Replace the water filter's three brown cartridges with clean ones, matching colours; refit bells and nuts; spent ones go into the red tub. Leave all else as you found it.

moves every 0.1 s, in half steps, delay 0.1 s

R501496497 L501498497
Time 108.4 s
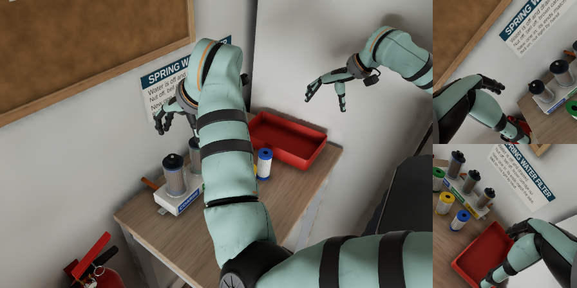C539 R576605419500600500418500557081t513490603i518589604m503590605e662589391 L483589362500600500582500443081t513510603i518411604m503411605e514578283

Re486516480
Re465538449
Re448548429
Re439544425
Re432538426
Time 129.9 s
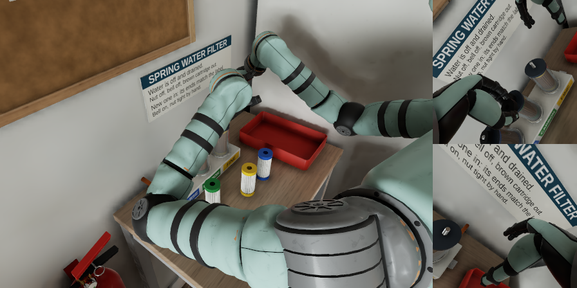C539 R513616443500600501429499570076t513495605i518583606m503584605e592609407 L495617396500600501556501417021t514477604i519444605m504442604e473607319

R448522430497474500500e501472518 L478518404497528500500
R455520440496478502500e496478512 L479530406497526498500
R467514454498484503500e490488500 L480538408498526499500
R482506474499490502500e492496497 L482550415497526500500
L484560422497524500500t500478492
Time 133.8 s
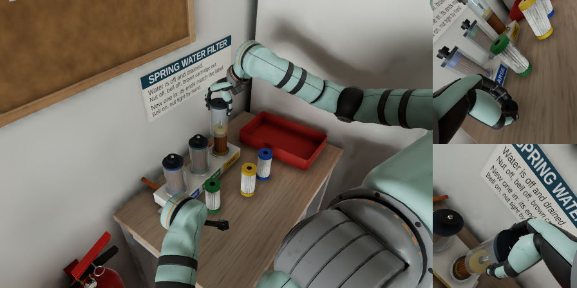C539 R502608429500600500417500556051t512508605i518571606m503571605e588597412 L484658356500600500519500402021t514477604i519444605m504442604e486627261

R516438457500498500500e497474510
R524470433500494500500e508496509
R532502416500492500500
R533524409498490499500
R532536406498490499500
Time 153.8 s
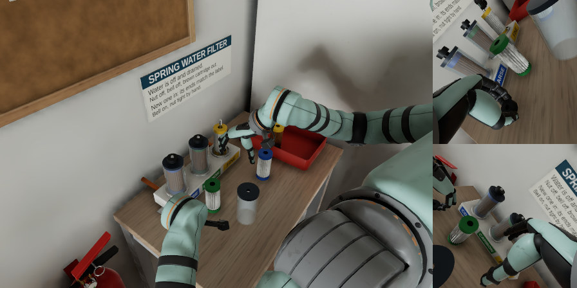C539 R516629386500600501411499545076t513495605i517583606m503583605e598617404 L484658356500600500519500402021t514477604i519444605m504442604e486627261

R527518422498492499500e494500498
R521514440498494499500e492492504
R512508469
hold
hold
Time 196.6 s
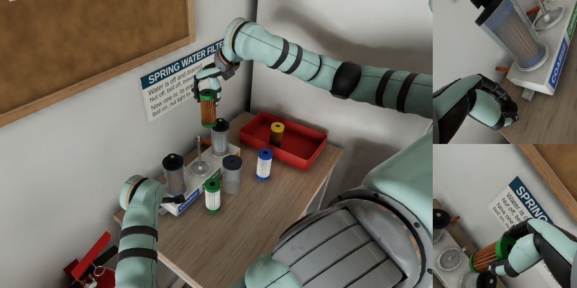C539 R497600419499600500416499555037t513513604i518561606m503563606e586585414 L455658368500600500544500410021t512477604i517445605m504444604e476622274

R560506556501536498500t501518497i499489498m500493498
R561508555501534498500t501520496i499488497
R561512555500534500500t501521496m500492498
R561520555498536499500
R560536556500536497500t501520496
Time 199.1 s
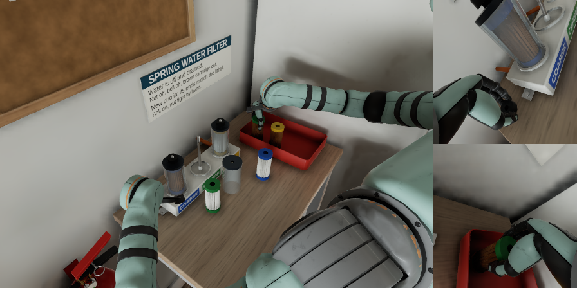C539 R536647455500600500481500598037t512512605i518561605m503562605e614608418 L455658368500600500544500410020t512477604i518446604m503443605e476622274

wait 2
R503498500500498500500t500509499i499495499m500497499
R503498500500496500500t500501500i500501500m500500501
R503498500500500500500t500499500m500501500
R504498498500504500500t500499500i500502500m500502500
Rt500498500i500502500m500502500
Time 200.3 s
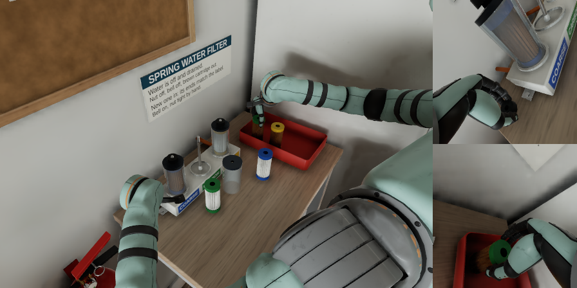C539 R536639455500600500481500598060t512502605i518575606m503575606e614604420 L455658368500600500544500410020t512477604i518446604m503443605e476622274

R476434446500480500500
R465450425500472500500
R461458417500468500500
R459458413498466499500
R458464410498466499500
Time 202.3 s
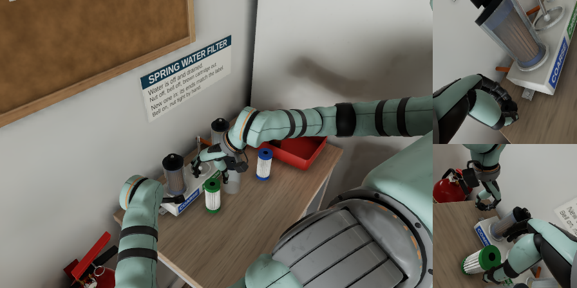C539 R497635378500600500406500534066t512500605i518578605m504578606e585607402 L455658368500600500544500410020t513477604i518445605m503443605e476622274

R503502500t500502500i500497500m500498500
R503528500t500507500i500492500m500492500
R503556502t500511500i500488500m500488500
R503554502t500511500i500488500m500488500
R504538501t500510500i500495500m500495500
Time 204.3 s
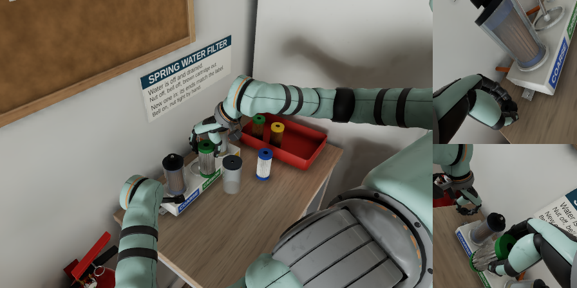C539 R493617390500600500406500535037t512513605i518562605m503562605e581592408 L455658368500600500544500410020t513477604i518445605m503443605e476622274

R489420544t501512498m500497499e491432515
R485442552t501517497i499489498m500495499 Lm501510496
R482468559t502525494i500484496m500492498
R483492555t502528493i500482496
R487504543i499482495m500491497
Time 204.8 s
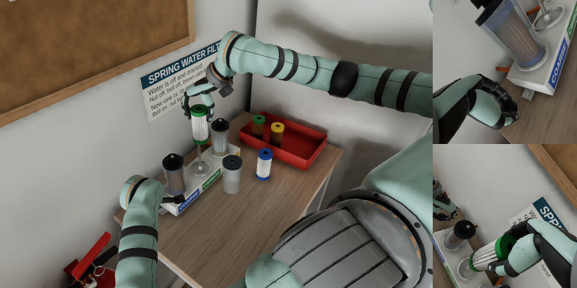C539 R488602404500600500406500535036t512513604i518562605m503561605e579581410 L455658368500600500544500410020t513477604i518445604m504444605e476622274

R494504524t503526494i499483496
R502500507t503524495i499484496m500492498
Rt502521496i499486497m501494499
Rt502518497i499488498m501495499
Rt502514498i499490498m501496499
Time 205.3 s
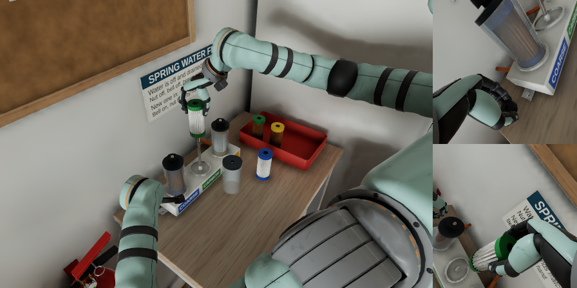C539 R486603409500600500406500535036t512513604i518562605m503561605e579581410 L455658368500600500544500410020t513477604i518445604m504444605e476622274

R503500500t501512498i500491498m500496499
R503506500t501511499i500492499
R504514498t501513498
R504524498t501517497i499489498m500495499
R504544498t501518497
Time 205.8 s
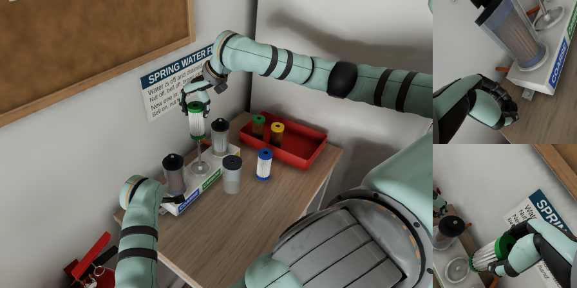C539 R486606409500600500406500535037t512512605i518562606m503561606e580584409 L455658368500600500544500410020t513477604i518445604m504444605e476622274

R504566498
R503584500t502516497
R503594500
R504582498
R506566499t501515498
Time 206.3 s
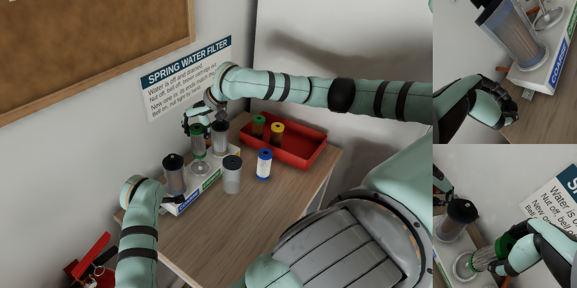C539 R486630409500600500406500535037t513513604i518562606m503561606e582596407 L455658368500600500544500410020t513477604i518445604m504444605e476622274

R504544501
R503526500
R504514498
R504508498
R503502500i499490498
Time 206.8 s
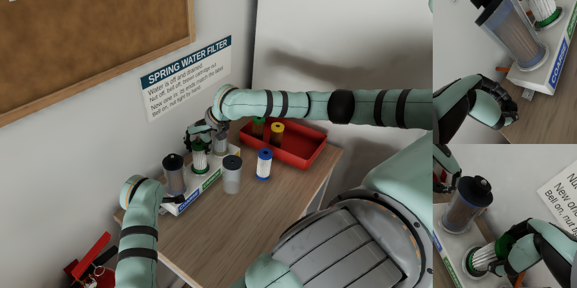C539 R487638409500600500406500535037t513512605i518562606m503561606e583600406 L455658368500600500544500410020t513477604i518445604m504444605e476622274

Rt500515498
hold
Ri500490498
Rt501512499i500492499m500497499
R503498500500498500500t500504500i500497500m500499500
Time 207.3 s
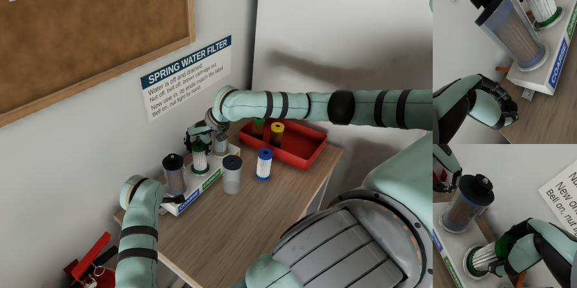C539 R486639409500600500406500535037t512512605i518562606m503561606e583600406 L455658368500600500544500410020t513477604i518445604m504444605e476622274

R503498500500496500500t500499500i500501500m500501500
R503498500500500500500t500499500i500502500m500502500
Rt500499500i500502500m500502500
R503498500500502500500t500498500i500503500m500503500
R503492500t500495500i500507500m500507500
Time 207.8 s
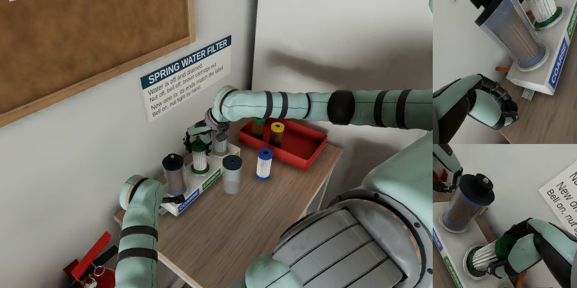C539 R486639409500600500406500534042t512510605i518565606m503564606e583600405 L455658368500600500544500410020t513477604i518445604m504444605e476622274

R504468498t501491500i500511500m500512500
R506444499t501487499i500515499m500515499
R514434495500502500500t500488499i500513499m500514499
R524438488500504500500t500493500
R545470481500506500500t500498500
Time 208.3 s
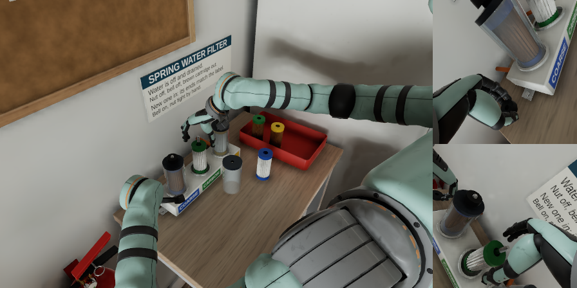C539 R490625407500600501407499537076t512494604i518583605m503583605e584596409 L455658368500600500544500410020t513477604i518445604m504444605e476622274

R564506473498508499500
R578526467498512499500e554534522
R583532465498512499500
R572530469498510499500m501499501
R554524476498508499500
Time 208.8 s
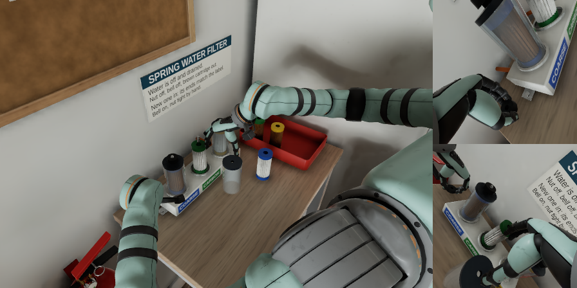C539 R507632399499600500411499545076t513495604i518584605m503584605e597604414 L455658368500600500544500410020t513477604i518445604m504444605e476622274

R531512486
hold
hold
hold
R503530500t500503500i500496500m500498499
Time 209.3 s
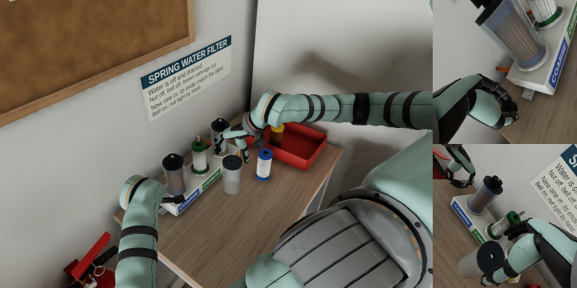C539 R511635398500600500411500546075t513496604i518584605m503583606e600606414 L455658368500600500544500410020t513477604i518445604m504444605e476622274

R503558500501502498500t500509500i500490500m500493499
R503552500t500512500i500487500m500488500
R503536500t500512500i500489500m500488500
R501520498t500505500i500494500m500495500
R501510498t500499500i500499500m500495500
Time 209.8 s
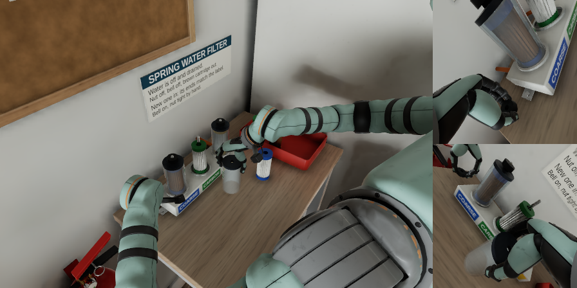C539 R511646398501600500412501547054t513505604i518571605m503572605e601612411 L455658368500600500544500410020t513477604i518445604m504444605e476622274

R503504500t501511500i500493500m500497500
Rt501522498i499487499m500494499
Rt502531495i499482498m500492499
R503494500
R502470501i499481497m500490498
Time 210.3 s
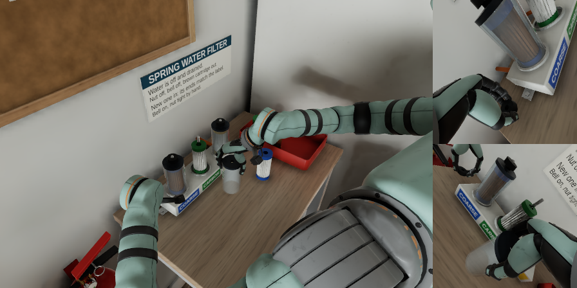C539 R511646398501600500412501547050t513508605i518570605m503571605e601612411 L455658368500600500544500410020t513477604i518445604m504444605e476622274

R499440502
R492418504499498502500m501490498
R485404506500496500500
R481398508500496500500 Lm500511495
R478398508500496500500
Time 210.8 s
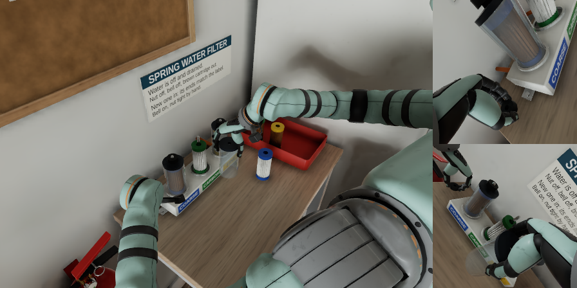C539 R507625399500600500411500545050t513508605i518570605m503571605e595601414 L455658368500600500544500410020t513477604i518445604m503444605e476622274

R477400510500496500500
R473404512502496501500
R462416516502494501500
R450436522499492502500
R439468526499490502500
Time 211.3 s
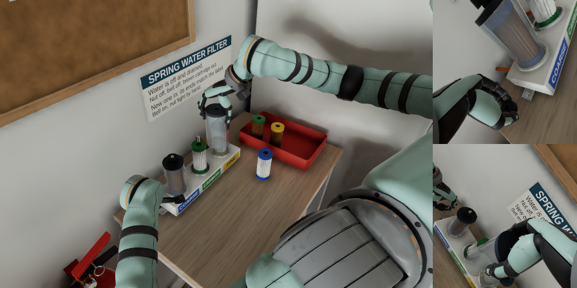C539 R497602404501600500408501540050t513508605i518570605m503571605e585585414 L455658368500600500544500410020t513477604i518445604m503444604e476622274

R436500527502490501500
R457526520503492502500t500529494
R480542510
R496530505
hold
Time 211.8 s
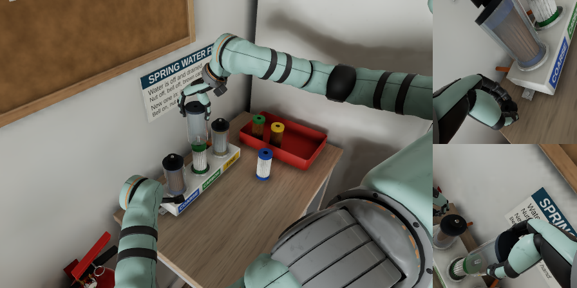C539 R486608409501600500406500535050t512508605i518570605m503571605e579585408 L455658368500600500544500410020t513477604i518445604m503444604e476622274

hold
Rt502527495i500482498
R501498498
R502502497t502525496i499483498m500491499
R505508494 Lt501478492
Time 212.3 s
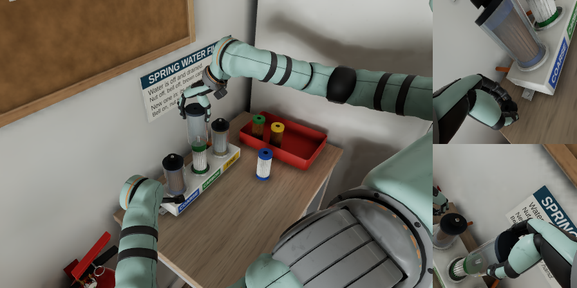C539 R486609408500600501406500535050t512508605i518570606m503571605e579586408 L455658368500600500544500410020t513477604i518445604m503444604e476622274

R506516495
R504528498
R503548500
R503564500t503526495
R503562500
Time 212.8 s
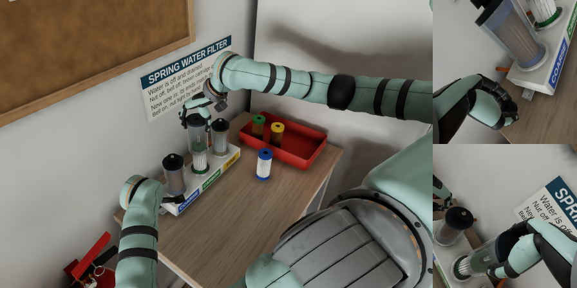C539 R486620408500600501406500535050t512508605i518570605m503571605e581592407 L455658368500600500544500410020t513477604i518445604m503444604e476622274

R504552498
R504532498
R504514498
R504504498
Rt501525496
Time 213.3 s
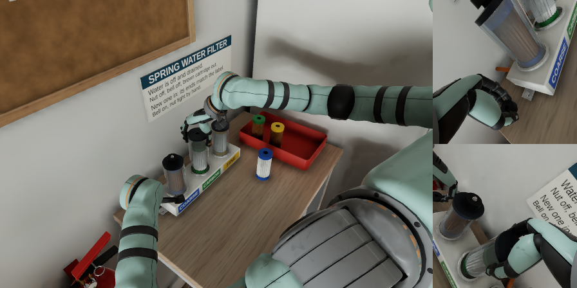C539 R486629408500600501406500535050t513508604i518570606m503571605e582597406 L455658368500600500544500410020t513477604i518445604m503444604e476622274

hold
R504496501t501523497i500484498m501492499
Ri500485498
R504500501
R504504501498500499500t501525496i499484498
R503512500t501527495i499483497m500491498
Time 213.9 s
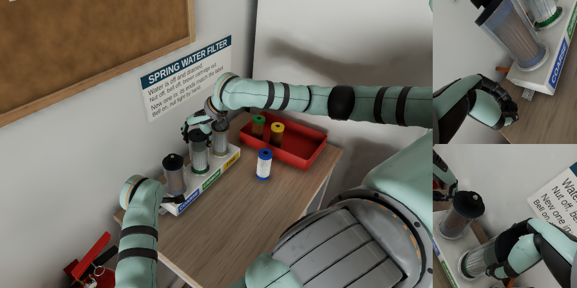C539 R487630408501600500406500535051t513507605i518570605m503571605e582597406 L455658368500600500544500410020t513477604i518445604m503444604e476622274

R503520500t502528494i499482497m500490498
R503522500t502529494
R503518500502498501500 Lt500477492m502510495
R504508498502484501500t502527495
R504500498500470500500t502525496i499484498m501491499
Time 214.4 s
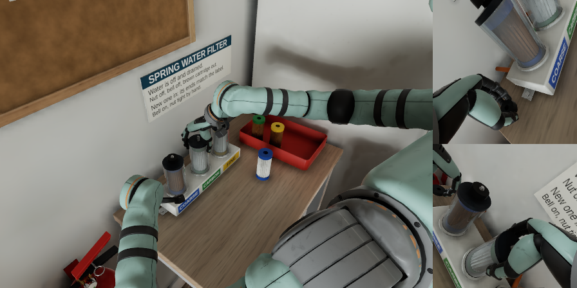C539 R486636408500600501405500530050t512507604i518569605m503571605e582599405 L455658368500600500544500410020t511477604i518446604m504444604e476622274

R504496501500464500500t502523497i499485498m501492499
R503494502500470500500t502522497i499486498m501493499
R502496501500496500500t502521497i499487498m500493499
R503496500500522500500 Lt504477492m500510497
R504502498500534500500t500524497i499486498
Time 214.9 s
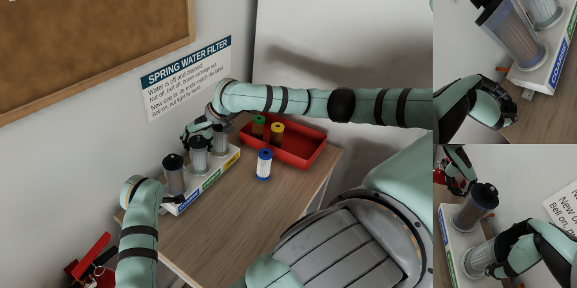C539 R487635408501600501402501519051t514507605i518570605m503571605e583599406 L455658368500600500544500410020t510478604i518446604m505443604e476622274

R504506498500534500500t500525496i499484498m500492499
R503502500502520501500t501526496i499483498
R503500500500508500500t501527496
R503500500500502500500t502527495 Lt505476492m500510496
hold
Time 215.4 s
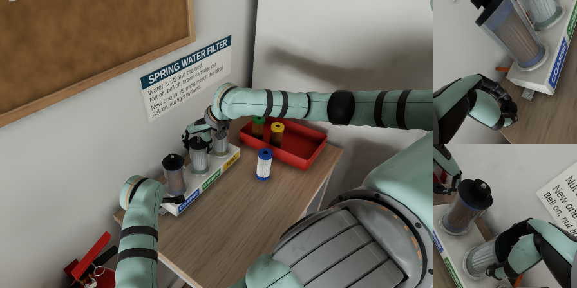C539 R487636408500600501406500535050t512507604i518570605m503571605e582600405 L455658368500600500544500410020t511478604i518446604m504444604e476622274

Rt502520498i499487499m501493499
R503500500500498500500t500507500i500496500m500498500
R503500500498496499500t500499500i500501500m500501500
R504500501498498499500t500499500i500501500m500501500
R503500500500502500500t500499500i500502500m500502500 L503492500
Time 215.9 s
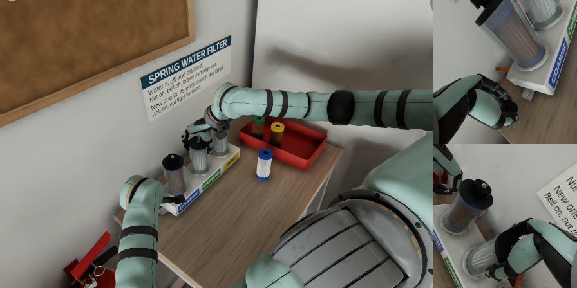C539 R487637408501600500406501534054t512505604i518571605m503572605e582600405 L455658368500600500544500410020t513478604i518446604m504444604e476622274

Rt500498500i500502500m500502500 L506466502
Rt500495500i500505500m500506500 L506434505500498500500
Rt500490500i500510500m500510500 L508410506500496500500
R506490499i500510500m500509500 L511398509
R506464499 L510392510500496500500e467456530
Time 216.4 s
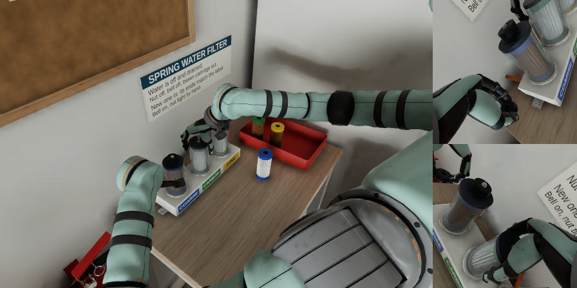C539 R487636408501600500406501535073t512496605i518581606m503582606e582600405 L456640369500600500545500411020t513478604i518446604m504444604e470615277

R504436501t500499500 L512392514500494500500e467454536
R509420507499504502500 L524406528500492500500e470456552
R518418519499508502500 L537426544498486499500e476462570
R535436543497514500500 L552452563498478499500e489476590
R551458565498520499500 L561476578500474500500e505488605
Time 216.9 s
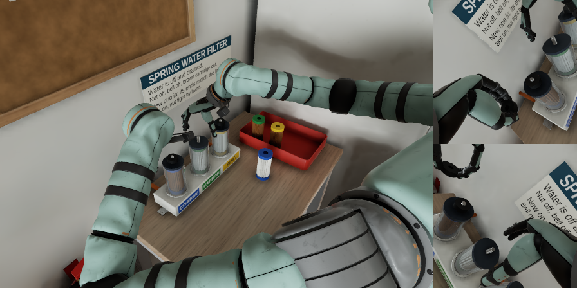C539 R490618413500600500409500541076t512495605i518584605m503584605e584592410 L464619379501600500556499417020t513478604i518446604m504444604e464604293

R560472579500526500500 L566488584502474501500e516494611
R565474583500528500500e547488537 L569488584502472501500e524490612
R565476583500528500500e549486535 L568488583500472500500e534488613
R563474579500526500500 L564488580500472500500
R554478567501522498500 L557490567502476501500
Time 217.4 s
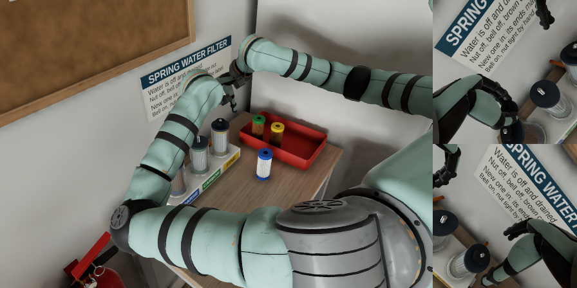C539 R507612436499600499422500562076t512495605i518584605m503584605e598589420 L482616402500600499576499435020t513478604i518446604m504444604e472600324

R542482550501518498500 L545492550502482501500
R523490526 L523494526
R508494506500504500500 L508496506
hold
hold
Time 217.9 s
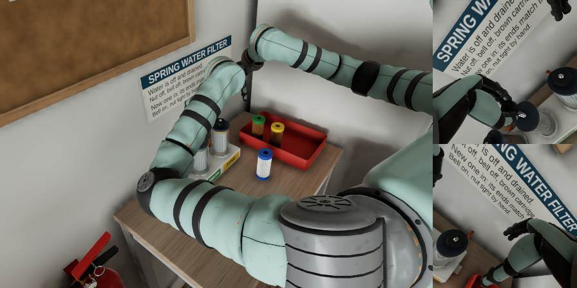C539 R513610443500600499427500569076t512495605i518584605m503584605e602588422 L488616410500600499581500441020t513478604i518446604m504444604e477598332

hold
hold
L502498497
hold
hold
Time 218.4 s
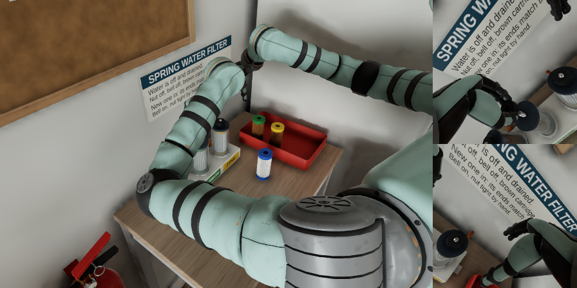C539 R513610443500600499427500569076t512495605i518584605m503584605e601588422 L488616409500600500581500441020t513478604i518446604m504444604e477599332

hold
L501508496
L501520496
L501520498
L501516498
L502514497
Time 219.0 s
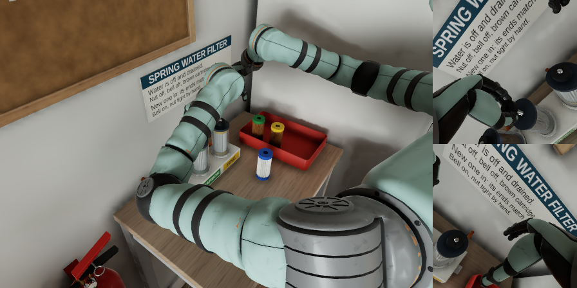C539 R513610443500600499427500569076t512495605i518584605m503584605e601588422 L487621409500600499581500441020t513478604i518446604m504444604e477601331

L504512498
L504514498
L501514498
L501510498
L502506497500506500500
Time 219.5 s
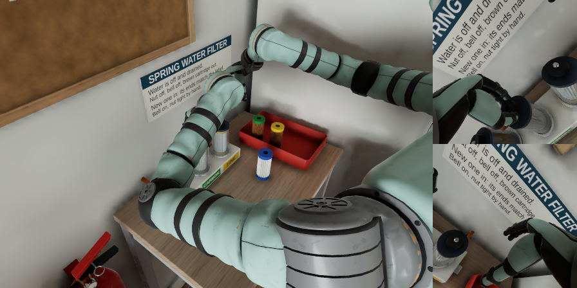C539 R513610443500600499427500569076t512495605i518584605m503584605e601588422 L487625409500600499581500441020t513478604i518446604m504444604e477603330

L502502497500544500500
L502498497501584498500
L501498496501602498500
L500498497500598500500
L500498500503562500500
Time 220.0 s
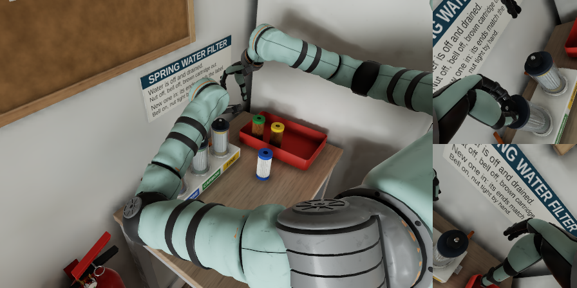C539 R513610442500600499427500569076t512495605i518584605m503584605e601588422 L488625409500600499532499405020t514477604i518445604m504444604e470603319

L500498500503522500500
hold
Lt500476491i498513496m500507497
L500498503t500482494i499510497m500506498
L497498510t500494498i500503499m500502499
